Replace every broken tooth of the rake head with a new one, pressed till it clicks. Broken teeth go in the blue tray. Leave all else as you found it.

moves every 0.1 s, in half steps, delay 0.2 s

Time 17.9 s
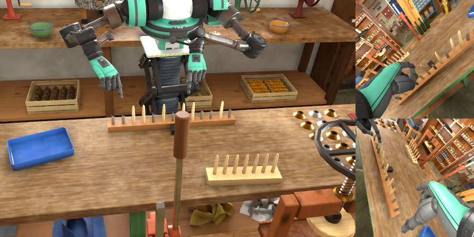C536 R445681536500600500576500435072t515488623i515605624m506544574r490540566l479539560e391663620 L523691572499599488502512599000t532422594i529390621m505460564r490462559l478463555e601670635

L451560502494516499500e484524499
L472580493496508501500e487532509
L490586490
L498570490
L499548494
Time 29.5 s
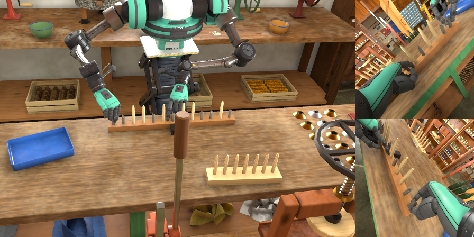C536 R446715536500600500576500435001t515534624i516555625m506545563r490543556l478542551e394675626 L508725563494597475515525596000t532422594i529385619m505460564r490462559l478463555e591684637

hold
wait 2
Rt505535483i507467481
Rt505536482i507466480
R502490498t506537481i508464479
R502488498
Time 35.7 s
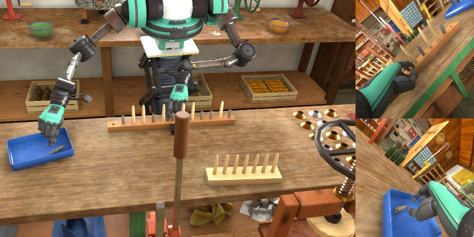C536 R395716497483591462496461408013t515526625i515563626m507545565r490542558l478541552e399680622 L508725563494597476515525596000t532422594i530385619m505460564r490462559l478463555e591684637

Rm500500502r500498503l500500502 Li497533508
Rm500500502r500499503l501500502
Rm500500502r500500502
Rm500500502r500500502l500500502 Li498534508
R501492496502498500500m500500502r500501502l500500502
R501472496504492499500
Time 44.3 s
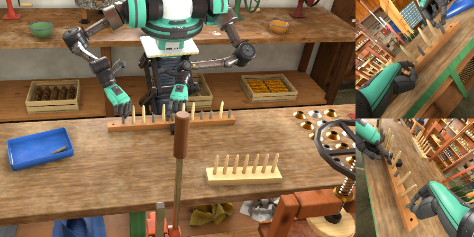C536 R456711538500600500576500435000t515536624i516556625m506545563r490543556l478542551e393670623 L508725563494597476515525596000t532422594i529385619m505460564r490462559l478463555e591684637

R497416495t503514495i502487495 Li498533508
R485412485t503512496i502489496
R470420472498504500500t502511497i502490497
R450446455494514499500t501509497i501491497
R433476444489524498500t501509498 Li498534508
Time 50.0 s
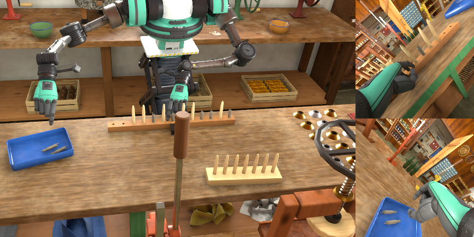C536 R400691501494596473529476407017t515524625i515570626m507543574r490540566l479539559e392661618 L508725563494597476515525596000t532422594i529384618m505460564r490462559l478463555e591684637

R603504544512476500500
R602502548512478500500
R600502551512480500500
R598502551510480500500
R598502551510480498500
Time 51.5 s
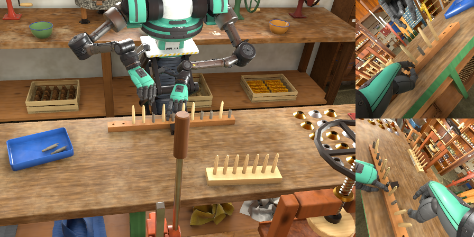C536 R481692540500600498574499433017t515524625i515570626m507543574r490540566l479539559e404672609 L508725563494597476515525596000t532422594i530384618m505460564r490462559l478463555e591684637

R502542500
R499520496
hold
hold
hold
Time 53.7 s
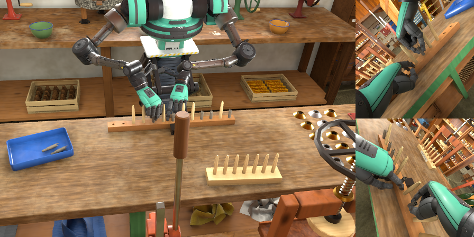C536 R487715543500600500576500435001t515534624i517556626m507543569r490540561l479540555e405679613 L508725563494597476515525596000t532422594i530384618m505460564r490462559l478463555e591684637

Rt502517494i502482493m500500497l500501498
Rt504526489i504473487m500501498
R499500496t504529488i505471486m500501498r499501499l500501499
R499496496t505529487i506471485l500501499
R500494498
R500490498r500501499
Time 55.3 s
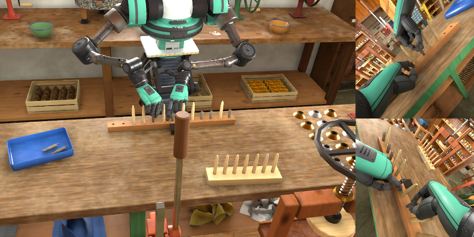C536 R487712543500600500576500435000t515535624i516555626m507545563r490542556l478542551e405678612 L508725563494597476515525596000t532422594i530385619m505460564r490462559l478463555e591684637

R497408495t502514495i502485494
R481404486500502500500t502513496i502487495
R458418474498504500500t502511497i502488496 L504536509i498533507
R433448461494512499500t502510497i502489496 L503518505
R415478452492520500500i502490497 L503498505
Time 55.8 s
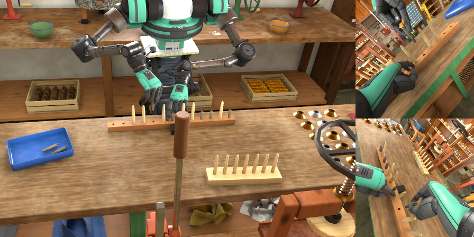C536 R485693542500600500576500435002t515534624i516556626m507545563r490543556l478542551e405672608 L508725563494597476515525596000t532422594i530385619m505460564r490462559l478463555e591684637

R406496448490524500500t502509498i502491497 L503472514i496532507
R401500447490522500500t501509498i501491497 L510454529i496530504e514474489
R401500447490520500500 L532454545i497520501e538474506
R404500448490520500500r500500501 L556464554i501485498e557478531
R404502448490520500500t501508498 L581484545i502476497e572480553
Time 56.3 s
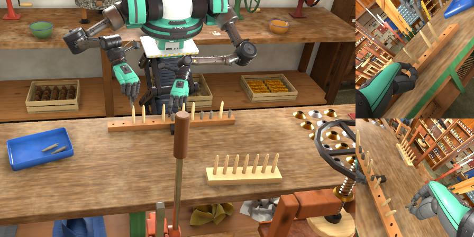C536 R463686530500600492564494423002t516533624i517556626m507545563r490543556l478542551e396665614 L509719566496598481516519597000t532423595i527415626m505460564r490462559l478463555e593681636

R404502448490522500500i501492497 L596494531i501477496e576476564
R402502449490522500500m500500501l500500501 L599502523i500488497e573474569
R401502447490520500500 L590502518i500494498e563472567
R401502447490520500500 L568500515
R404502448488520500500 L547500511
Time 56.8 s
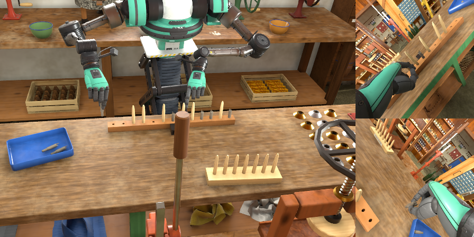C536 R437686517498599484548487414002t516533625i516556626m507545563r490543557l478542551e391659620 L530714575497598483516518597000t532422595i528393622m505460564r490462559l478463555e611675649

R402502449488522500500 L524500505
R402502451488524500500 L508500500
R401502455486528501500
R403502463486530501500 L500502500
R398500478485528499500
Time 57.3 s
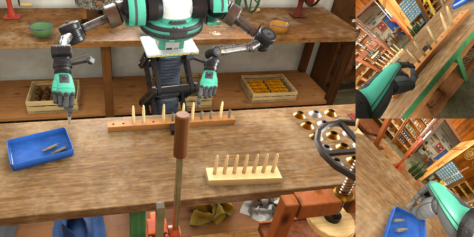C536 R410686503494597475531477408002t516533625i516556626m507545564r490543557l478542552e391660619 L541714578497598483517517597000t532422595i529390621m505460564r490462559l478463555e618671657

R398500490488524500500e487484515
R420504506490520500500e477468525
R450508516492516500500e474462532
R466512521492516502500e474456534
R468512521492516502500e479464529
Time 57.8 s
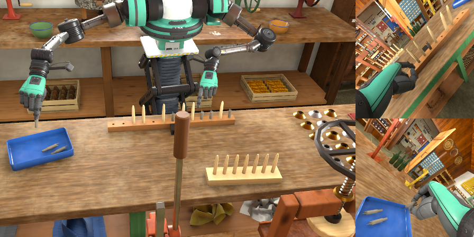C536 R384686499488593466509467406002t516533625i516556626m507545564r490543557l478542552e389657622 L541714577497599483517517597000t532422595i529390621m505460564r490462559l478463555e618671657

R471532520494512499500
R474570522496508499500
R477600519498506500500
R486606511
R496590503
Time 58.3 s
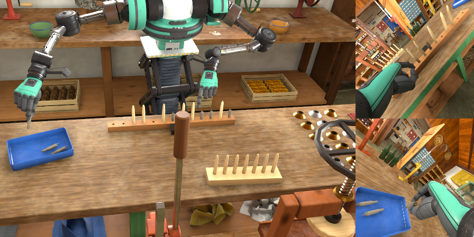C536 R376694504484591461498461408002t516533625i516556626m507545564r490543557l478542552e385654629 L541714578497599483517517597000t532422595i529390621m505460564r490462559l478463555e618671657

R500566500500500500500
R502540500
hold
R500504502
hold
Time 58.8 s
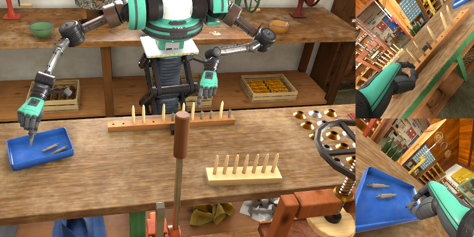C536 R374715505483591462497461408002t516533625i516556626m507545564r490543557l478542552e388665629 L541714577497599483517517597000t532422595i529390621m505460564r490462559l478463555e618671657

hold
R500498500t500508498r500499500
hold
hold
hold
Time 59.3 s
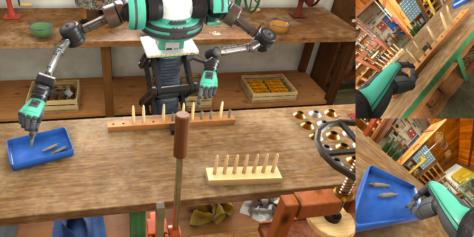C536 R374715506483591462497461408002t515533625i516556626m507545564r490543557l478542552e388666629 L541714577497599483517517597000t532422595i529390621m505460564r490462559l478463555e618671657

hold
R499498504
R499496504
hold
hold
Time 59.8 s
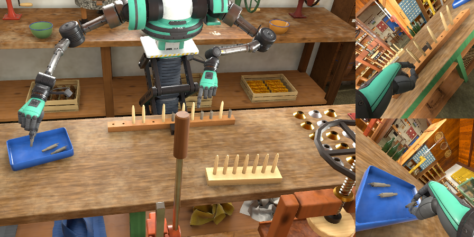C536 R374715506483591462497461408002t515533625i516556626m507545564r490542557l478542552e388665629 L541714577497599483517517597000t532422595i529390621m505460564r490462559l478463555e618671657

hold
Rt500506499i501495499 L498510480
Rt500501500i500499500 L494520460
Rt500499500i500501500 L492530453
R500498500t500498500 L493534457
R500478500504494499500t500498499i500502499 L497532476
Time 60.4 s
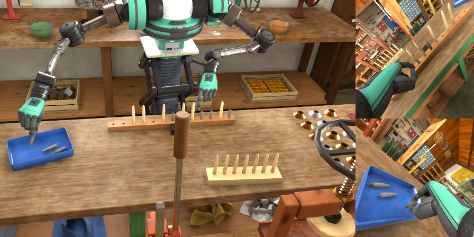C536 R374715506483591462497461408003t515533625i516557626m507545564r490542557l478542552e388665630 L540716573497599483517517597000t532422595i529390621m505460564r490462559l478463555e616673655

R498452500506488501500t500497500 L499524496
R500424500511480502500t500494500i499509500m500500502r500500502l500500501e488438490 L501520506
R509410496515472501500t500492500i499511500m500498504l500498504e498460488 L502524508
R532410487514468499500t500495500m500498505r500498506l501498505e509492474 L502528508i500504502
R557432480514468499500t501499500m500498504r500499504e519514465 L502534508i500505502
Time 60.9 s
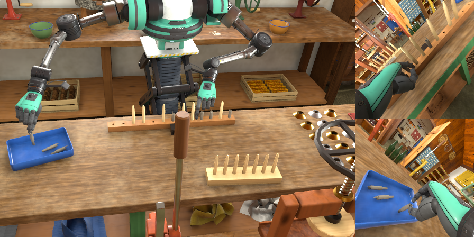C536 R374706506485592465505465406009t515528625i516560625m507545565r490542557l478542552e385656628 L539723568497598482517518597000t532422595i529387620m505460564r490462559l478463555e613676653

R583462479513472501500m500499504r500500504 L504538507i501506503
R603486483511478502500t500501500m500500502r500500502l500500502 L504542507
R611498493508484500500m499500502r500500502 L503538505i502510505
R609502506508486500500m499501502r500500502 Li501514507
R608504517510484500500r500500502l501500501 Li501517508
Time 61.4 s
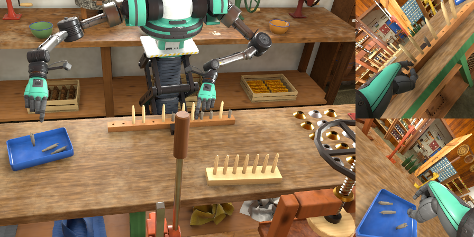C536 R391691503493596473529476407016t515524625i515569625m507542571r490541563l478540557e389657621 L539726569495597478516523596000t532422595i529377615m505460564r490462559l478463555e613678656

R605502525510482500500r500499501 Li501519509
R605502532510482498500m500501502r500499501 Li501521509
R601502536510482498500 Li501523510
R600502541508484500500 Li500525510
R600502541508486500500 Li500526510
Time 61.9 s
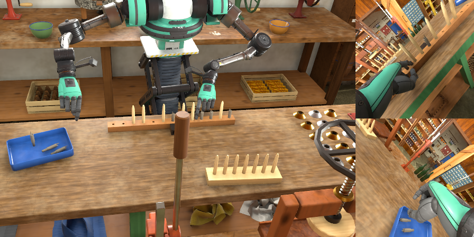C536 R419691509496598480543483411017t515524625i515570625m506543573r490540566l479540559e390659620 L539726569495597476516524596000t532422595i529376615m505460564r490462559l478463555e614678656

R600502541508486498500 Li500528510
R600502541508486498500 Li499529510
R601504543508486500500 Li499530510
R601500543508486500500 Li499532510
R601500543508486500500 Li498533510
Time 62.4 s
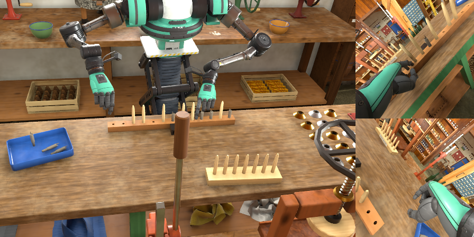C536 R446691520499599486554489417017t515524625i515570625m506543574r490540566l479540559e392662618 L539726569495597476516525596000t532422595i530379616m505460564r490462559l478463555e614678656

R601502543506486501500 Li498535510
R601502543506486499500 Li498536510
R601500543508486498500 Li498536509
R600500541508486500500 Li498536509
R600502541508486500500 Li498536509
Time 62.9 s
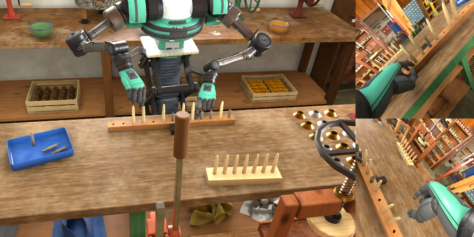C536 R473691532499600492564494424017t515524625i515570625m506543574r490540566l479540559e401669611 L539725568495597476516525596000t532422595i530381617m505460564r490462559l478463555e614678656

R601502543508484500500
R596506541508486500500e557514468
R578530533506490499500
R553556522504494499500 Li497536508
R527562511502496500500 L500536510517502494500
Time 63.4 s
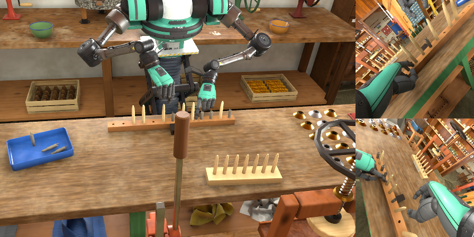C536 R500691544500600499574499433017t515524625i515570625m506543574r490540566l479540559e416675601 L539725568495597476516525596000t532422595i530383618m505460564r490462559l478463555e613678656

R509548502
R502528498
L502538512
hold
hold
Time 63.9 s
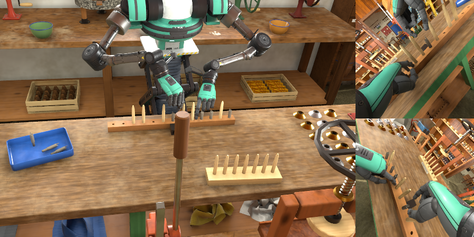C536 R508703547500600500576500435017t515524625i515570625m506543574r490540566l479540559e419680602 L539725568495597475516525595000t532422595i529384618m505460564r490462559l478463555e613678656

hold
hold
Li499535508
R501502494
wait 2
R502502498
hold
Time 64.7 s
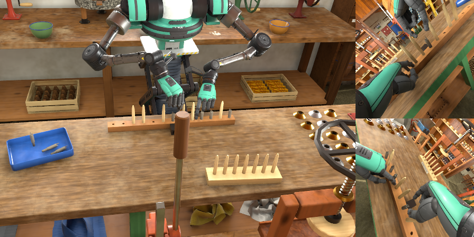C536 R508703547500600500576500435017t515524625i515570625m506543574r490540566l479540559e419680602 L539725568495597475516525595000t532422595i530384618m505460564r490462559l478463555e613678656

Rt500503500i500497500 Li498534508
R501514496t500506500i500495500
R502528498i500495500
R500542498t500505500i500494500
R500550498t500505500i500494500
R500544498t500505500i500494500
R502534498t500503500i501494500
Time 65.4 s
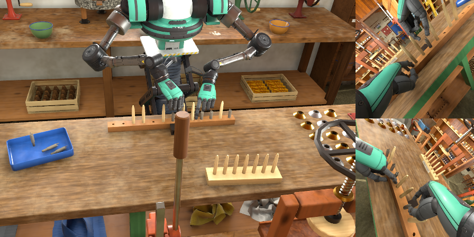C536 R508708547500600500576500435009t515530625i515564626m506543574r490540566l479540559e419681603 L539725568495597475516525595000t532422595i530383618m505460564r490462559l478463555e613678656

R502518498t500500499i501494500
R502508498i501494500
Rt500505499i500497499
Rt501511498i501493497m500500498r500500499l500500499
Rt502517496i502488495m500500497r500500497l500500497
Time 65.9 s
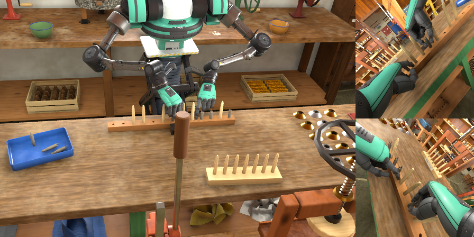C536 R508715547500600500576500435004t515531624i516557626m506543574r490540566l479540559e419683605 L539725568495597475516525595000t532422595i530383618m505460564r490462559l478463555e613678656

Rt502517494i502486494m500500497
Rt502516495m500500497r500500497 Li498533508
Rm500500497r500500497l501500498
Rm500500497l501501498
Rm500500497r500500497l500501498
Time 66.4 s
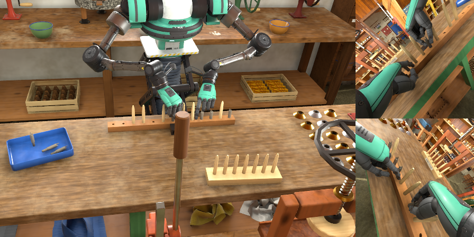C536 R508716547500600500576500435001t515534624i516556625m506544571r490540563l479540556e418683605 L539725568495597475516525595000t532422595i530383618m505460564r490462559l478463555e613678656

Rt502518494i503484494m500500497r500500497l500500498
Rt504527489i505476488m500500497l500500498
R502500498t504530487i505473486m500500497r499501498l500501498
R502496498t504530487i505472486m500500497 Li499533509
R502492498t504530487r500501499l500501499
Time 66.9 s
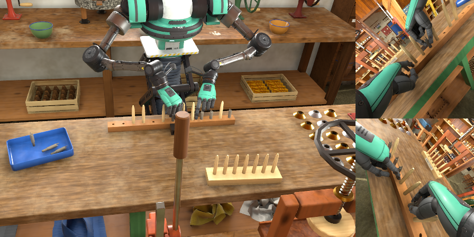C536 R508716547500600500576500435001t515534624i516556625m506544566r491540559l479540553e418683605 L539725568495597475516525595000t532422595i530383618m505460564r490462559l478463555e613678656

R502490498m500501498r500501499l500501499
R502486498
R504484497
R504482497i505471485r500501499 Li498534508
R502484498
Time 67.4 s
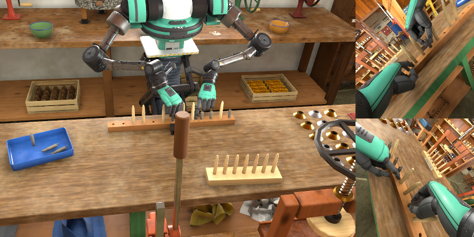C536 R508715547500600501576501435001t515535624i517556626m506545563r490541557l478542551e418683605 L539725568494597475516525595000t532422595i530383618m505460564r490462559l478463555e614678656

Li498535508
hold
hold
Rt506530486i505472485r499501499 Li498535508
L502538512
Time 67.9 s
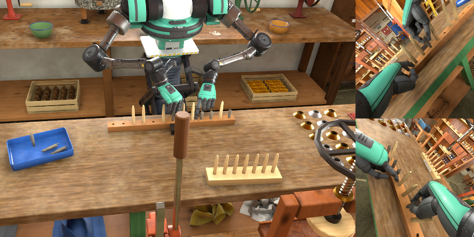C536 R508712547500600500576500435001t514535624i516555625m506545563r490542556l478542551e419682605 L539725568495597475516525595000t532422595i530383618m505460564r490462559l478463555e613678656

Li498536508
R500506498
hold
Li497536508
hold
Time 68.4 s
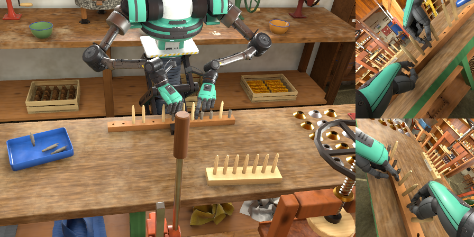C536 R508713547500600500576500435000t514535624i517556626m506545563r489543556l478542551e419683605 L539725568494597475516525595000t532422595i530384618m505460564r490462559l478463555e614678656

Rt507529487i505472485
R500492498t506524491i503477489
R500470498t506519493i503482492
R501442496t505516495i502485494
R501416496t504514496i499486495
R492402491t505512497i498487495
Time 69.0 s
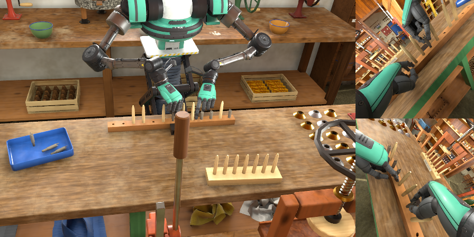C536 R508710547500600500576500435001t515535624i519556626m506545563r489543556l478542551e418682604 L539725568494597475516525595000t532422595i529384618m505460564r490462559l478463555e614678656

R472406481498502500500t504512497i501489496
R448430468496508501500t502511497i502490497 L502528510
R426462456492518500500t500510497i501491497 L501510506e498486480
R410488449490524500500 L502486510e504478481
R403498444490524500500t499509497i501491497 L505462524i497534506e513472491
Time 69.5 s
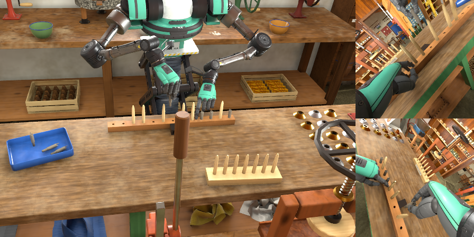C536 R502688544500600498574499433002t518534625i516556626m506545563r489543556l478542551e417674600 L539725568495597476516525596000t532422595i530384618m505460564r490462559l478463555e614678656

R401500445490522500500 L520454537i497527502e523468512
R401500447490520500500m500500501r500500501l500499500 L543456548i500496500e537462541
R402502449490520500500 L566474552i502478497e546458564
R403502446490522500500t500508498 L581490538i502475496
R403502444490522500500l501500501 L580498522i501483496
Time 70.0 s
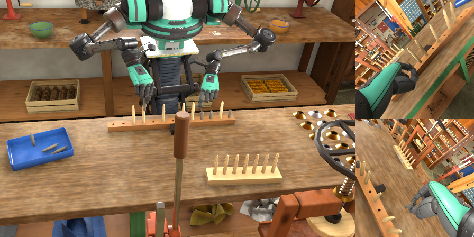C536 R476686529499599489559492420002t517534625i516557626m506545563r489543556l478542551e403669608 L544715575497598482517519597000t532424596i527416626m505460564r490462559l478463555e619670659

R403502444490522500500e468474525 L564502511i500493497
R401502447488520500500 L538502506
R401500447488520500500 L517500503
R401502447488522500500
R401502447487526499500
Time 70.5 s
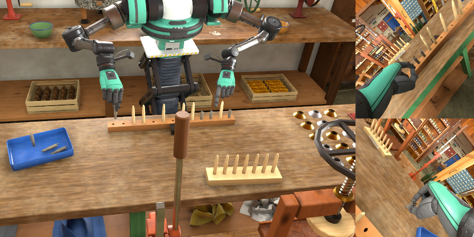C536 R450686515497598480542483411002t516533625i516557626m506545564r490543557l478542552e395663615 L561714581497598482517518597000t532422595i529391621m505460564r490462559l478463555e627662673

R400502451487528499500
R399502455486528501500
R398502462486526501500
R395500468488522500500
R394506479490522500500
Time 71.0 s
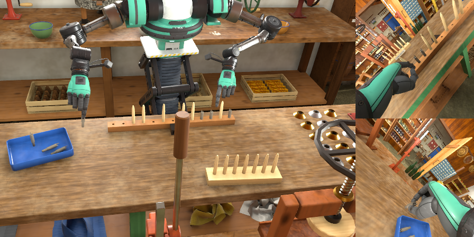C536 R422686502492595471521473406002t516533625i516557626m506545564r490543557l478542552e392661617 L562714581497598483517518597000t532422595i529391621m505460564r490462559l478463555e627662674

R396514493487526499500
R411536502488526500500t499508498m500500501
R436568505490518500500 L500500502
R462594504494510501500
R482606502
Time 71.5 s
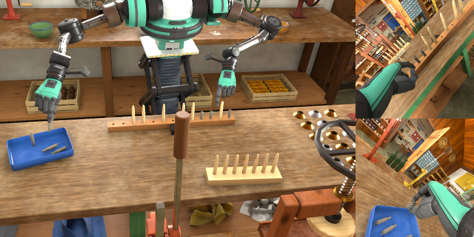C536 R395690498485592463500463407002t516533625i516557626m506545564r490543557l478542552e389658622 L562714581497598483517518597000t532422595i529391621m505460564r490462559l478463555e627662674

R492594500
R498572500500500500500
R500544502
hold
R500504500
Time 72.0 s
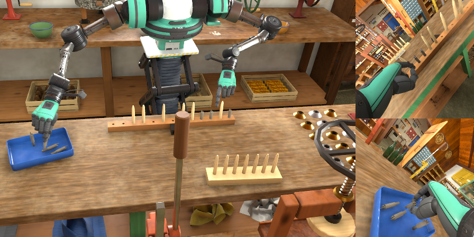C536 R389713498483591462497460408002t515533625i516556626m506545564r490543557l478542552e392668623 L562714581497598483517517597000t532422595i529391621m505460564r490462559l478463555e627662674

hold
hold
hold
R500500500t501505499i501495499 L496510480
Rt500501500i500499500 L492522461
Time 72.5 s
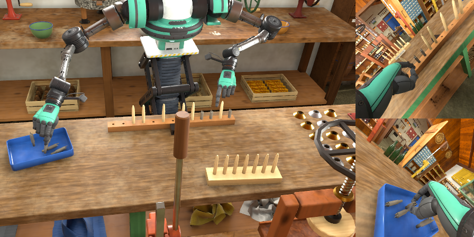C536 R389716499483591461497460408002t514533625i516556626m506545564r490543557l478542552e393670623 L562714581497598483517518597000t532422595i529391621m505460564r490462559l478463555e627662674

Rt500499500i500501500 L490534453500498500500
R500496500t500498500i500501500 L493536458
R500478500504494499500t500498500i500502500 L495530476
R500452500506486501500t500497500i499503500 L499524496500500500500
R502422502509480502500t500494499i499509499m500499503r500498502l500499502 L501520506
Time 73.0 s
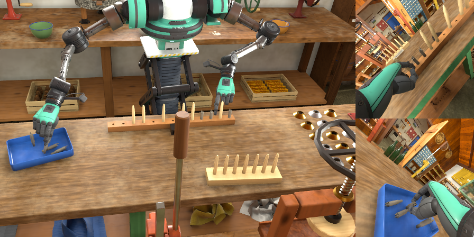C536 R389716498483591462497460408005t514532625i516558626m506545565r490543557l478542552e392670623 L560720572497599483516517597000t532422595i529391621m505460564r490462559l478463555e624667667

R511406504513474501500t501493499i499511499m500498504r500498504l500498503 L502524508
R537410511514472499500m500500503r501497504l500499502 L502530508i500502501
R566430521514472499500t501498500i500504500m500498504r500499506l501498503 L502534508i500502502
R588460531512476500500m500499504l501498503 L502538508
R599484533510480500500m500499504 L504540507i500508504
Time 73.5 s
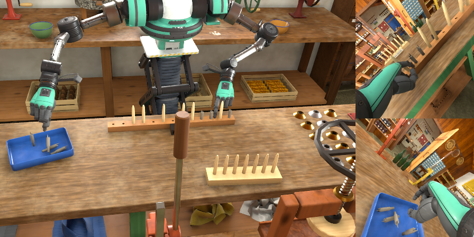C536 R393696500489594467514469406017t515524624i515569625m506544568r490540560l478540554e388656622 L560724572496598480516520597000t532422595i529384618m505460564r490462559l478463555e623669667

R605498535510484500500r500500502l500500502 L503536505
R607502535510486500500m500501502 Li500515508
R607502535508486500500 Li500519510
R605502534508486498500l501501501 Li500521510
R605502534508486498500 Li500523511
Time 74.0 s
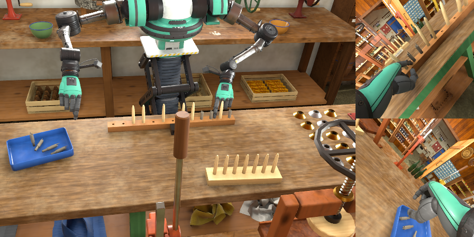C536 R419691510493596474531477408017t515524624i515570625m506543573r490540566l478538558e387651623 L560726573495597477516523596000t532422595i529374613m505460564r490462559l478463555e623670670

R605504534508486500500m500500501 Li500525511
R605502535508484500500l500500501e522530477 Li500526511
R605500535508484500500 Li500528511
R605500535508486500500 Li500529511
R605504535508486500500 Li499531511
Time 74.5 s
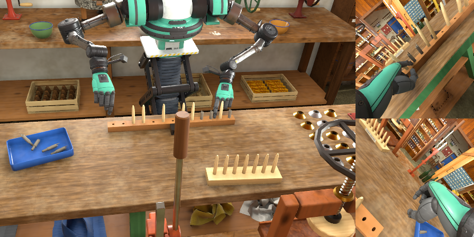C536 R447691520496598480543483411017t515524624i515570625m507543574r490540566l479539559e390658619 L560726573495597476516524596000t532422595i529376615m505460564r490462559l478463555e623670670

R605502534506486499500 Li499532511
R605500535506486499500 Li499534511
R605500535508486500500 Li499535511
R605500535508486500500 L504532507i498536510
R605502534508486500500 Li498537510
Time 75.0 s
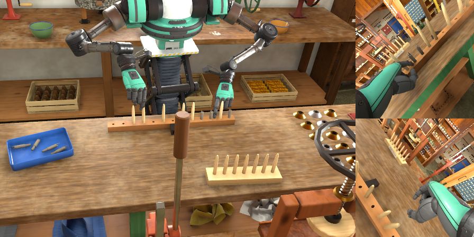C536 R475691530499599485554488416017t515524624i515570625m507543574r490540566l479539560e401669610 L560726572495597476516525596000t532422595i530379616m505460564r490462559l478463555e623670669

R605502535508486500500 Li498538510
R605500535506486501500
R605500535506486501500
R605500535508486498500 Li497537509
R605500535508486498500
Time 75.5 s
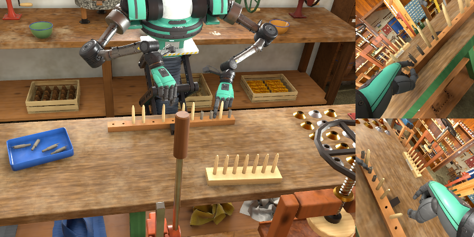C536 R503691539499600492564494423017t515524624i515570625m507543574r490540566l479539560e419676600 L560725572495597476516525596000t532422595i530381617m505460564r490462559l478463555e623670669

R603500536506484501500
R601506534506484501500e575498478 Li497537509
R583532528506488499500
R557556519504494499500
R528560508
